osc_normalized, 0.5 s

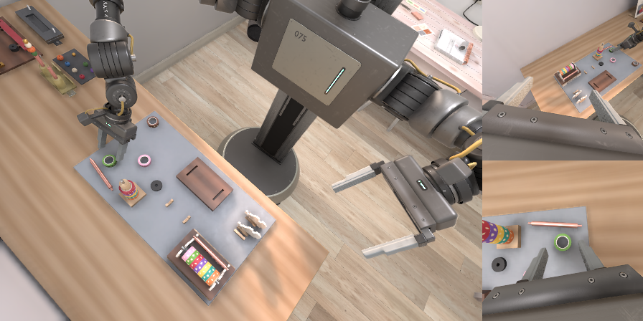R 615 -331 854, 51 4 -86, 8 -100 0, 59. L 494 244 1195, 64 -42 -64, -70 -66 -27, 110. Camera 718 86 1566, -43 -12 -89, -59 79 18

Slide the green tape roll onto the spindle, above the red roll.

[0.091, 0.004, -0.144, 0.000, 0.000, 0.000, -0.08, 0.000, 0.000, 0.000, 0.000, 0.000, 0.000, -1.00]
